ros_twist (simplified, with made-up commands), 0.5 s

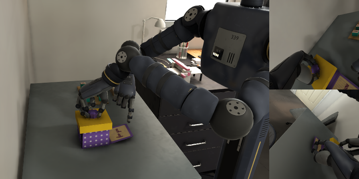R 439 -131 50, 13 -17 -98, 35 93 -11, 0, tips 33 78 94, 28 110 121, 6 40 64, -10 38 59, -22 37 55. L 584 -60 103, 0 -1 -100, -86 52 0, 19, tips 16 -28 124, 24 -62 125, 6 -61 125, -10 -43 56, -22 -41 51. Base. Camera 816 623 519, -44 -80 -41, -89 46 7

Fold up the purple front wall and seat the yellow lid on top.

right_twist: {linear: {x: -0.012, y: 0.018, z: -0.006}, angular: {x: -0.02, y: -0.02, z: 0.01}}
right_gripper: {position: 0.000}
right_thumb: {thumb_x: 0.000, thumb_y: 0.000, thumb_z: 0.000}
right_index: {index_x: 0.000, index_y: 0.000, index_z: 0.000}
right_middle: {middle_x: 0.000, middle_y: 0.000, middle_z: 0.000}
right_ring: {ring_x: 0.000, ring_y: 0.000, ring_z: 0.000}
right_little: {little_x: 0.000, little_y: 0.000, little_z: 0.000}
left_twist: {linear: {x: 0.000, y: 0.000, z: 0.000}, angular: {x: 0.00, y: 0.00, z: 0.00}}
left_gripper: {position: 0.004}
left_thumb: {thumb_x: 0.000, thumb_y: 0.000, thumb_z: 0.000}
left_index: {index_x: 0.000, index_y: 0.000, index_z: 0.000}
left_middle: {middle_x: 0.000, middle_y: 0.000, middle_z: 0.000}
left_ring: {ring_x: 0.000, ring_y: 0.000, ring_z: 0.000}
left_little: {little_x: 0.000, little_y: 0.000, little_z: 0.000}
cmd_vel: {linear: {x: 0.000, y: 0.000}, angular: {z: 0.000}}
